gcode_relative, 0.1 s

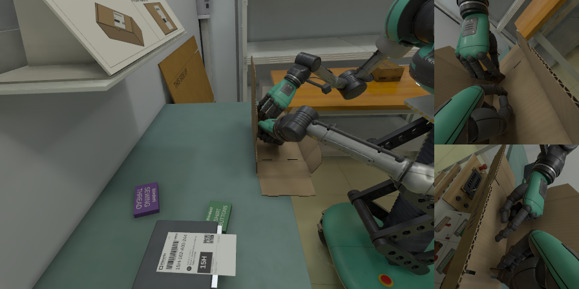R 520 -82 834, 51 -18 -84, 35 94 1, 0, tips 14 39 124, 22 49 125, 4 52 125, -12 54 121, -30 50 109. L 524 40 796, 24 -22 -95, -11 96 -25, 0, tips 33 -78 95, 29 -110 121, 5 -40 64, -10 -37 59, -22 -38 55. Base. Camera 604 647 1201, 11 -84 -54, -99 -9 -7

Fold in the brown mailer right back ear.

T1 G91 G1 X0.0 Y0.6 Z1.4 A-0.2 B-0.3 C0.0 S0.0
T2 G91 G1 X-0.2 Y0.1 Z2.1 A-0.7 B0.0 C0.0 S0.0
